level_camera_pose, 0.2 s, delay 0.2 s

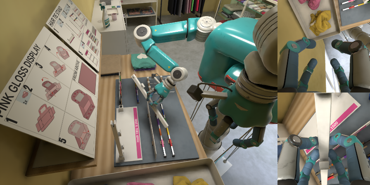R 47 656 563, -64 76 -13, 76 65 0, 23, tips 0 -18 120, 18 0 121, 0 19 121, -18 0 121. L 179 309 176, 0 100 0, -57 0 82, 42, tips 0 28 123, 28 0 123, 0 -28 123, -28 0 123. Base. Camera 861, -2 72 69, 100 3 0
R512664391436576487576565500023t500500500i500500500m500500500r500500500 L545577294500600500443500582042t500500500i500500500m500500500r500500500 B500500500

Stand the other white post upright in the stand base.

R493654399415552488546583531008t500519488i470501478m500469478r531501478 Li501500500m500499500r499500500
